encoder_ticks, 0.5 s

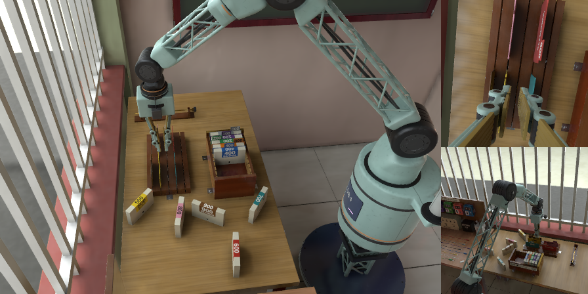R joints 14 42 90 0 49 76, 842 -202 153, -2 0 -100, -100 0 2, 14. Torso joints 91. Base. Camera 798 876 1156, -12 -71 -69, -99 14 2
2207,2523,3077,2047,2608,2914,14,91,0,0,2048

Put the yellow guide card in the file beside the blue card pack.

2205,2546,3065,2049,2581,2914,14,91,0,0,2048
